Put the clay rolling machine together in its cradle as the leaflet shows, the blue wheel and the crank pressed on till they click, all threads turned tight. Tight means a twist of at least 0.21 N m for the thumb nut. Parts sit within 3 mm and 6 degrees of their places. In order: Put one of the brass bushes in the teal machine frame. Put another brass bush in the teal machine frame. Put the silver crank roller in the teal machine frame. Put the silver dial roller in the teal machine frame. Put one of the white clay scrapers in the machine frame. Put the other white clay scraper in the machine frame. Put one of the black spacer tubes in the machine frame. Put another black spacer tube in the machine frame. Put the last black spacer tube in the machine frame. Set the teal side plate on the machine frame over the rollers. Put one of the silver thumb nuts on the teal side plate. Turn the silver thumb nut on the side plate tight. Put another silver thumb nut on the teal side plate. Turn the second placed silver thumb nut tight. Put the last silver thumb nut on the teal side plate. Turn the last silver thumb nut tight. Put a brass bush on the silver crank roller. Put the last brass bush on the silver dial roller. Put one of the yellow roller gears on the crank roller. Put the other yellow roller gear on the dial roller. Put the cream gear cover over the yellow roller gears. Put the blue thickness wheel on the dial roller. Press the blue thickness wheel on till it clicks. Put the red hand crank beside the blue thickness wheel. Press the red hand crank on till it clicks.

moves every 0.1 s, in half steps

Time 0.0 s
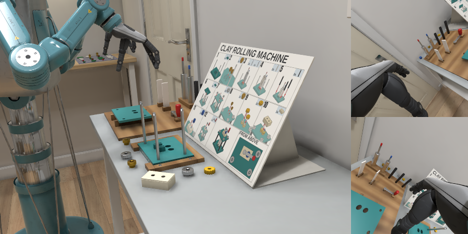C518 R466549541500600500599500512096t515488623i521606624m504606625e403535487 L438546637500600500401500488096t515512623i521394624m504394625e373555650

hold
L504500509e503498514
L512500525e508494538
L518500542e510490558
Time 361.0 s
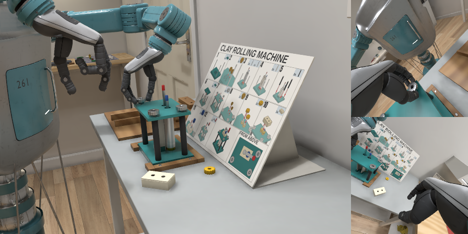C518 R456536413500600500600500508024t515519625i515574625m506543574e386528372 L471563496500600500595500530023t516472624i525433626m506433626e466513564

L499500503500400500500t500502500i500498500m500498500
L501500502500396500500t500505500i499495500m500495500
L500500500500396500500e479468583
L498498501498400501500i499498500m500498500
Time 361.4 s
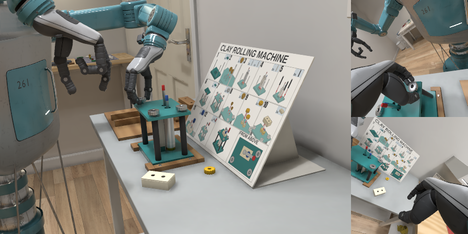C518 R456536413500600500600500508024t515519625i515574625m506543574e386528372 L471563497501600501548499588032t515476624i524429626m506429626e464508583

L496498501498410501500e477438545
L498500501498420501500t500501500
L500500500498426501500
L497500499499434503500e482426488
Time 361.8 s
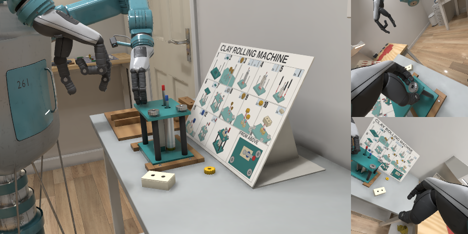C518 R456536413500600500600500508024t515519625i515574625m506543574e386529372 L471563497501600500495500600034t515477624i524429626m506428626e459495589

L497500499501438502500
L500500500501436502500
L500500500500428500500
L502498499499418498500
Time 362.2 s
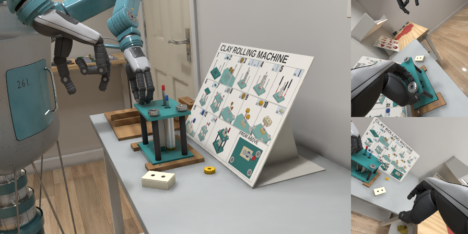C518 R456536413500600500600500508024t515519625i515574625m506543574e386529372 L471563497499600501443499582034t515477624i524429626m506428626e458487585

L501498497499408498500e514496441
L500500496500400500500
L499500498500398500500e508486405
L499500498500396500500
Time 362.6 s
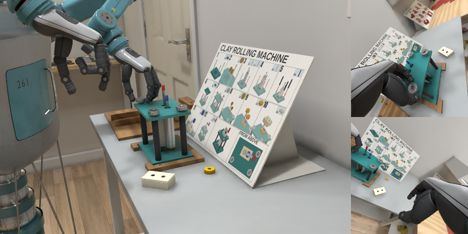C518 R456536413500600500600500508024t515519625i515574625m506543574e386528372 L471563497499600500403500525034t515478624i524429626m506428626e460485569

L501500497500396500500
L499502498500396500500e497508409
L500504500500396500500
L500504500502398499500
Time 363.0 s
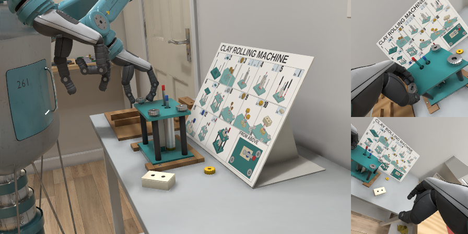C518 R456536413500600500600500508024t515519625i515574625m506543574e386529372 L471563497500600499414500450034t515478624i524429626m506428626e460487550

L499502498502430499500
L499500498500470500500
hold
hold
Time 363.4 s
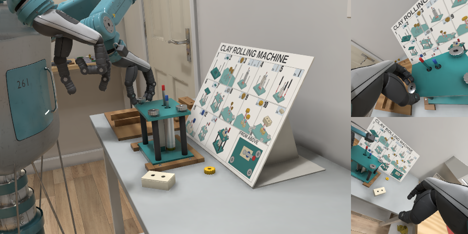C518 R456536413500600500600500508024t515519625i515574625m506543574e386529372 L471563496500600500434500425034t515478624i524429626m506428626e460490544

hold
hold
L500500500500502500500t500496500i500505500m500505500
Lt500495500i500506500m500506500
L500500500500502500500t500495500i500506500m500506500
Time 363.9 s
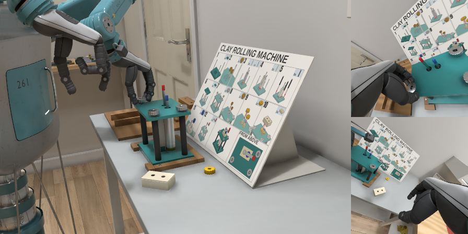C518 R456536413500600500600500508024t515519625i515574625m506543574e386529372 L471563496500600500433500425025t515474624i524434626m506433626e460490544

L500500500500506500500t500496500i500507500m500506500
L500500500500512500500t500501500i500507500m500506500
L500502500500524500500t500496499i499503499m500502499e498486511
L498502501500554500500t501488497i499504498m500504497
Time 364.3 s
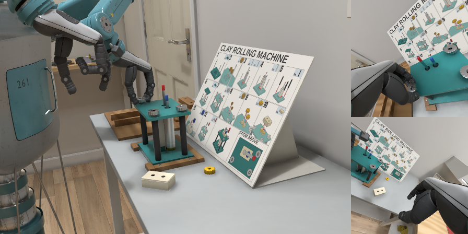C518 R456536413500600500600500508024t515519625i515574625m506543574e386528372 L471564497500600500423500436022t516474624i524437626m506436626e460489546

L498500501500584500500t501481494i499507497m500506496
L501500502500598500500t501481495i499509497m500508497
L501500502500600500500i498510497m500509497e503486585
L501500502500598500500
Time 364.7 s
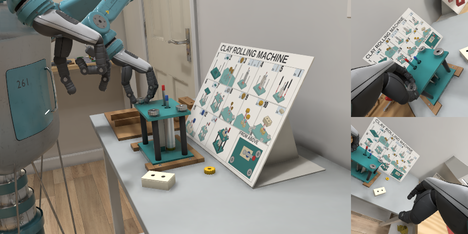C518 R456536413500600500600500508024t515519625i515574625m506543574e386528372 L471564497500600500400500503019t517471624i524437626m507436625e461486560

L501500502500598500500
L501500502499600503500e492510597
L501500502499598503500
L501500502500592500500e485502568
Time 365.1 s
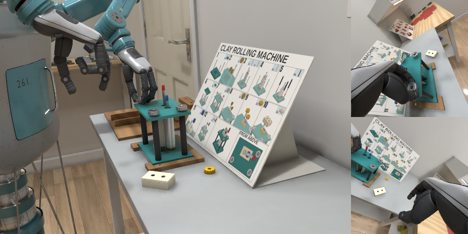C518 R456536413500600500600500508024t515519625i515574625m506543574e386528372 L471564497500600500422499563019t517471624i524436626m507436625e460487580

L501502502500584500500e484486541
L501500502499576503500t499483495
L503500501498564501500
L503500501498558501500e507534519
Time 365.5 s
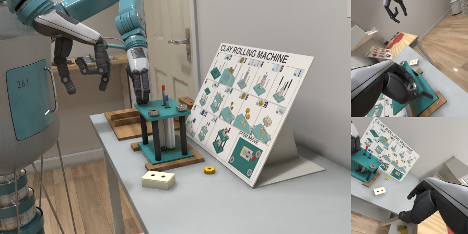C518 R456536413500600500600500508024t515519625i515574625m506543574e386528372 L471564497500600500473500596019t516471624i524436626m507436625e457485585

L503500501500558500500e517580528
L503500501500564500500e523606521
L503500501500572500500e522610502
L503500501500582500500
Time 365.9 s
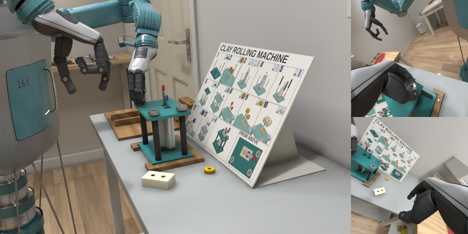C518 R456536413500600500600500508024t515519625i515574625m506543574e386529372 L471564497500600500523500597019t516471624i524436626m507436625e461505589

L503500501500592500500
L503502501500598500500
L503500501499600498500
L502500499499600498500e513508407
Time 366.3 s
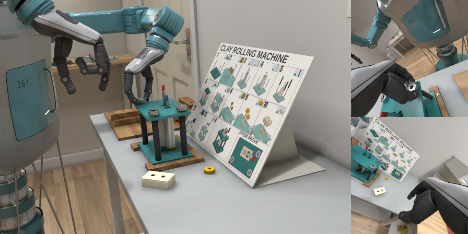C518 R456536413500600500600500508024t515519625i515574625m506543574e386529372 L471564497500600500582501558019t516470624i524436626m507436626e466515575

L502502499501600497500e509494400
L502500499502582499500
L502500499502544499500e499490453
hold
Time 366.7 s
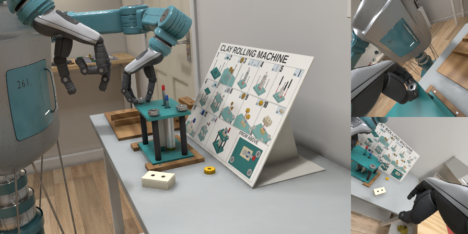C518 R456536413500600500600500508024t515519625i515574625m506543574e386529372 L471564497499600500599501514019t516470624i524436626m507436626e466514559

hold
hold
L503498501t499491497i499506498m500505498
L503496501500492500500t500499500i500501500m500501500
L503496501500456500500t500501500i500499500m500499500
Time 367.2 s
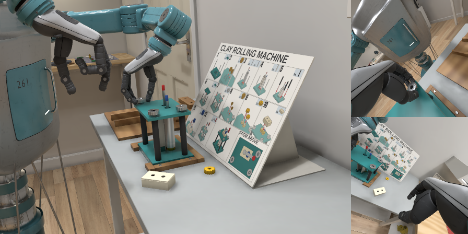C518 R456536413500600500600500508024t515519625i515574625m506543574e386529372 L471564497500600500599500516021t516471624i524435626m507435626e466513559

L501498502499418498500t500502500i500499500m500499500e498494584
L501498502499400498500t500502500i499499500m500499500
L500498500500396500500t500503500i499498500m500499500
L502498499500394500500t500505500i499494499m500496499e480470587
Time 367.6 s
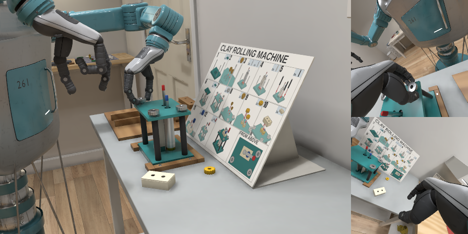C518 R456536413500600500600500508024t515519625i515574625m506543574e386529372 L471563497501600501568499573026t516474624i524432626m507432626e465512578

L500500500498396501500i500494499
L498498501496406501500i500496499e475446559
L496498501498418501500i501500500
L497498499500424500500t499500500i500501500e482428509
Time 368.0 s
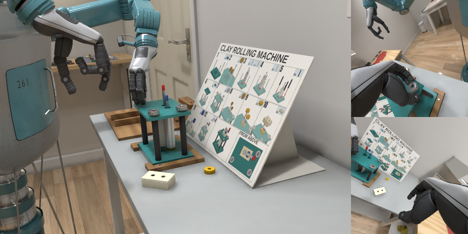C518 R456536413500600500600500508024t515519625i515574625m506543574e386528372 L471563497500600501505499600035t516477624i524427625m507428625e460500589

L497500499498430501500m499500500
Re500502500 L496500500498432501500i500501500e496486500
L498500501500430500500e508530503
L502500499500416500500
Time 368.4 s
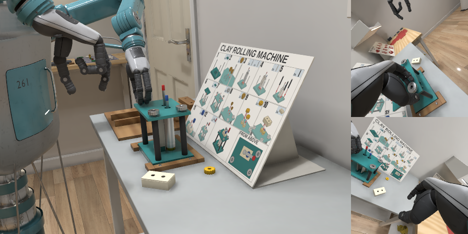C518 R456536413500600500600500508024t515519625i515574625m506543574e386529372 L470563497500600501454499589034t515477624i524429625m506428625e460496589

L504498499500404500500
L500498496499400498500
L499500498499398498500
L499500498500396500500e515496400
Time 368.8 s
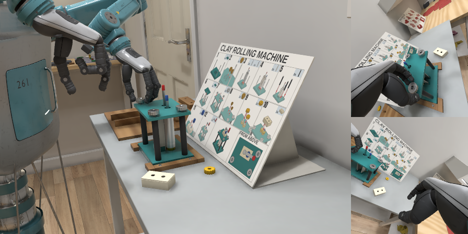C518 R456536413500600500600500508024t515519625i515574625m506543574e386529372 L471563497500600500411500545034t515477624i524429625m506428625e463497576

L499500498500396500500e505484397
L501500497502396499500
L500502500502396499500e497506409
L498506501503398501500e488492414
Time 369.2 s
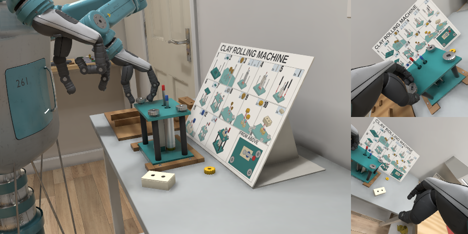C518 R456536413500600500600500508024t515519625i515574625m506543574e386529372 L471563497500600499408500460034t515477624i524429625m506428625e464497555

L499504498503408501500e480472426
L499500498500444500500
L500498500499480498500
hold
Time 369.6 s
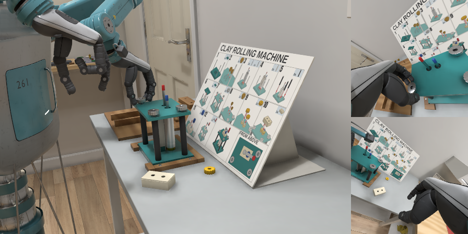C518 R456536413500600500600500508024t515519625i515574625m506543574e386529372 L471564496500600500434500425034t515477624i524429625m506428625e461494545

hold
Lt500497500i500503500m500504500
L500500500500502500500t500495500i500505500m500505500
L500502500500504500500t500495500m500505500
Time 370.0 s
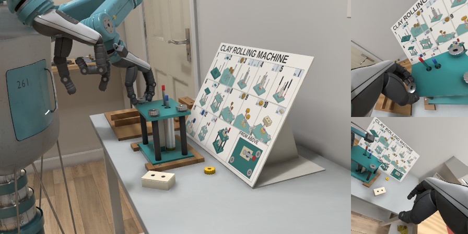C518 R456536413500600500600500508024t515519625i515574625m506543574e386529372 L471564496500600500434500425030t515476624i524430625m506430626e461494545

L500500500500506500500t500496500i500505500m500505500
L500500500500512500500t500501500i500505500m500505500e498488505
L500500500500524500500t500501500i500505500m500506500
L500500500500554500500t500499500i500501500m500501500
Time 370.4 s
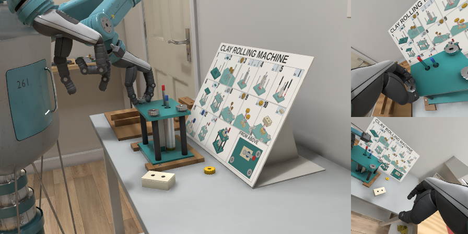C518 R456536413500600500600500508024t515519625i515574625m506543574e386529372 L471564497500600500426500432023t515474625i524436626m506436626e461492546

L500500500500584500500t501491498i499503499m500503498
L498500501500598500500t501484496i499506498m500506497
L498500501500600500500t501481494i498509497m500509496e503488587
L501500502501598502500
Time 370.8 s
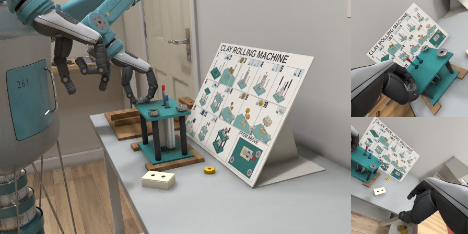C518 R456536413500600500600500508024t515519625i515574625m506543574e386529372 L471564497500600500401500485020t516472624i524437625m506437625e462489561

L501500502501598502500t501482495i498509497m500509496e494498596
L501500502498600501500
L501500502498598501500i499510497e485506589
L501500502500590500500
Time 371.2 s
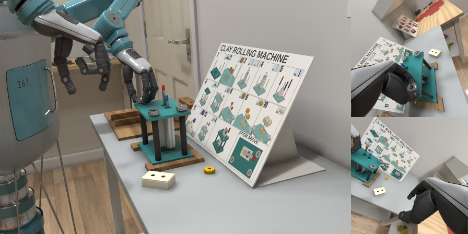C518 R456536413500600500600500508024t515519625i515574625m506543574e386529372 L471564497500600500417500556019t516471624i524436625m506437625e460490581

L501500502501584502500e484488541
L501500502501576502500
L501500502498568501500
L503498501498562501500e506534515
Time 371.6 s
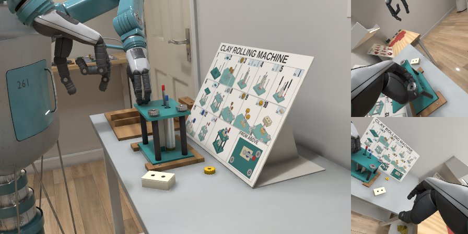C518 R456536413500600500600500508024t515519625i515574625m506543574e386529372 L471564497500600501464500593019t516471624i525436625m506436625e458489587

L503498501500564500500e516578520
L503500501501572502500e520604514
L503500501501578502500t499483495e520594490
L503500501500586500500
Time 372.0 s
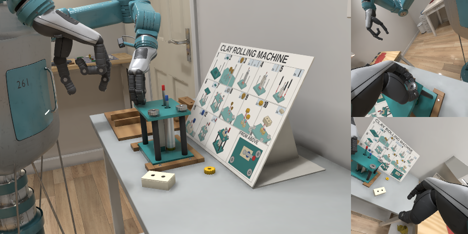C518 R456536413500600500600500508024t515519625i515574625m506543574e386529372 L471564497500600500521500598019t516471624i525436625m506436625e462507588

L503500501500596500500
L503498501500600500500
L503498501500600500500e517512410
L502500499502602499500
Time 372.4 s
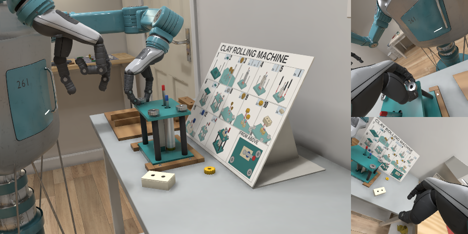C518 R456536413500600500600500508024t515519625i515574625m506543574e386529372 L471564497500600499575500567019t515470624i525436626m506436625e466515574

L502498499502598499500e506490399
L502498499502566499500
L502498499502528499500
hold
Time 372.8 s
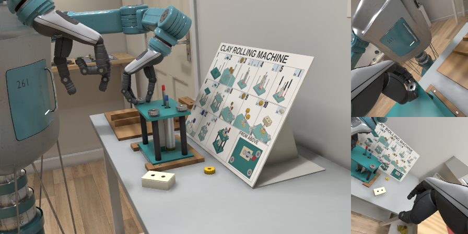C518 R456536413500600500600500508024t515519625i515574625m506543574e386529372 L471564497500600499599500515019t515470624i525436626m506436625e466514560

hold
L502496499t501486496i498509497m500509497
L502494499502492499500t500494499i499504499m500504499
L503494501502458499500t500501500i500499500m500499500
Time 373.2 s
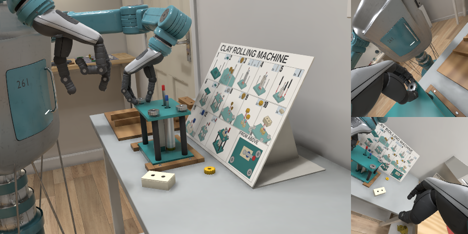C518 R456536413500600500600500508024t515519625i515574625m506543574e386529372 L471564497500600500598500520020t514471624i525436626m506435626e466514560

L501496502502418499500t500501500i500499500e499490580
L501496502500398500500t500502500i500499500m500499500
L500498500500396500500t500502500i500498500m500499499e485480596
L500498500500396500500t500504500i500496500m500497499
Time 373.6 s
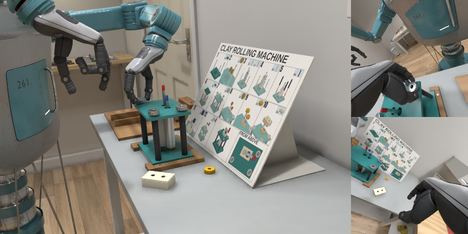C518 R456536413500600500600500508024t515519625i515574625m506543574e386529372 L471563497501600501561499579026t514473624i525432626m506432626e465511578

L500498500500396500500t501505500i499494499m500495499
L499498498498406501500m500497500e478446549
L497498499498418501500i499498500e478426528
L498500501498424501500i499501500
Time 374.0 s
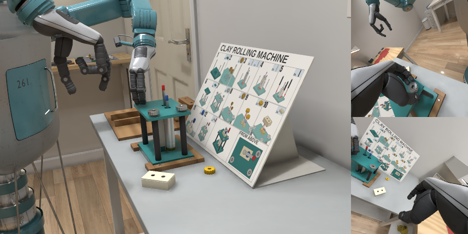C518 R456536413500600500600500508024t515519625i515574625m506543574e386529372 L471563497501600501498499600034t515477624i524427625m506428625e460500589

L498500501498430501500
L497500499500436500500i500501500e488442481
L497500499501436502500
L499500498501428502500
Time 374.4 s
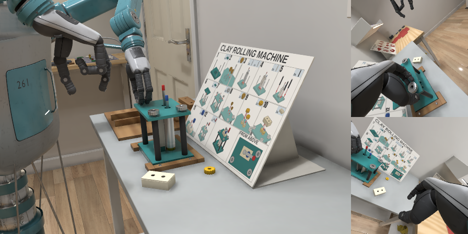C518 R456536413500600500600500508024t515519625i515574625m506543574e386529372 L470563497499600501451499587033t515477624i524429625m506428625e458488586

L502498499500418500500
L502498499499410498500
L501498497497402499500e514492424
L499500498500398500500
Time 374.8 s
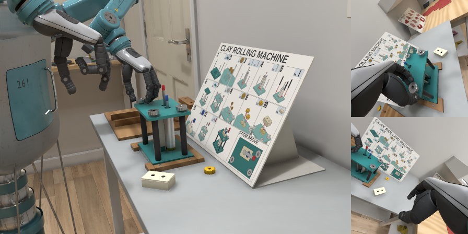C518 R456536413500600500600500508024t515519625i515574625m506543574e386529372 L471563497500600500407500536033t515477624i524429625m506428625e461488576

L499500498500396500500e506492399
L499502498500396500500
L501502497500396500500
L499504498502396499500e494512412
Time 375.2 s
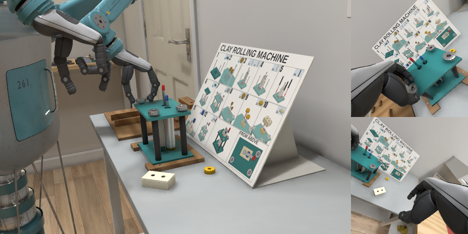C518 R456536413500600500600500508024t515519625i515574625m506543574e386529372 L471563496500600499408500461033t515477624i524429625m506428625e462489555

L498504501503398501500
L497502499500424500500
L500502500500466500500
hold
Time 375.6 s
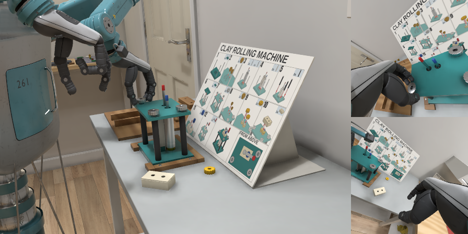C518 R456536413500600500600500508024t515519625i515574625m506543574e386529372 L471564496500600500434500425033t515477624i524429625m506428625e461492545

L500500500500500500500
Lm500501500
Lt500495500i500505500m500505500
Lm500505500
Li500505500m500505500
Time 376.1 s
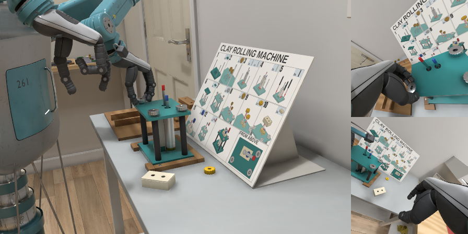C518 R456536413500600500600500508024t515519625i515574625m506543574e386529372 L471564496500600500434500425028t515475624i524431625m506431625e461492544

Lt500496500i500505500m500505500
Lt500501500i500505500m500505500
Li500505500m500500499
Lt500492498i499503499m500504498
Lt501480494i498507497m500508496
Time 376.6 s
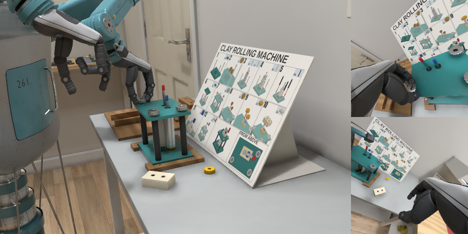C518 R456536413500600500600500508024t515519625i515574625m506543574e386529372 L471564496500600500434500425021t515473624i524437626m506435625e461492545

Lt502474491i498510496m499512495
Lt502480494i499509497m499510496
L500500500500510500500
L500500500500524500500
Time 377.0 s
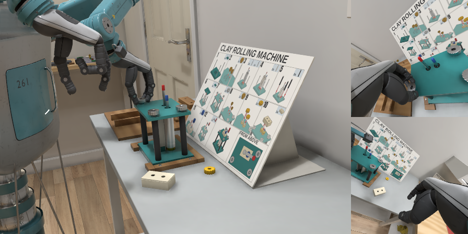C518 R456536413500600500600500508024t515519625i515574625m506543574e386529372 L471564496500600500430500429019t516471624i524437625m506436625e461492545

L501500502500548500500m500509497
L501500502500576500500
L501500502500594500500e502476566
L501500502500598500500t501479493i498510497m500510496
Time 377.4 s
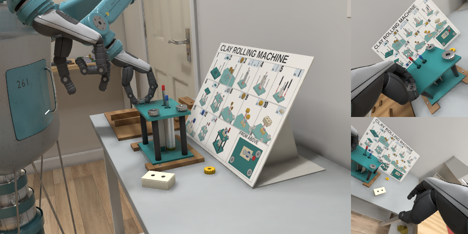C518 R456536413500600500600500508024t515519625i515574625m506543574e386529372 L471564496500600500402500479019t516471624i524437625m506436625e461488554

L501500502500600500500t501476491i498512496m500511495
L501500502498600501500t501473490i497513495m500513495e497500598
L501500502498598501500
L501500502500598500500
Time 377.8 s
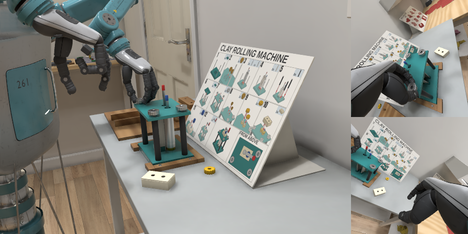C518 R456536413500600500600500508024t515519625i515574625m506543574e386529372 L470564497500600500413500550019t516471624i523437625m507436625e461488574

L501500502500594500500e486508574
L501500504501588502500
L501500504501580502500e484480525
L503500501498570501500
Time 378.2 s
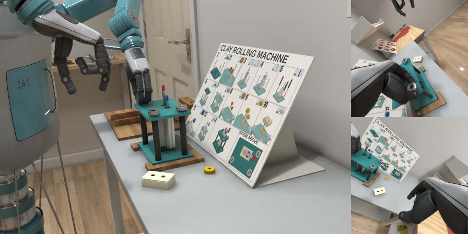C518 R456536413500600500600500508024t515519625i515574625m506543574e386529372 L470564497500600501461499592019t516470624i523436625m507436625e458487585

L503500501498560501500
L504500500498558501500e514556520
L504500500500564500500e522602524
L503498501501572502500e524614506
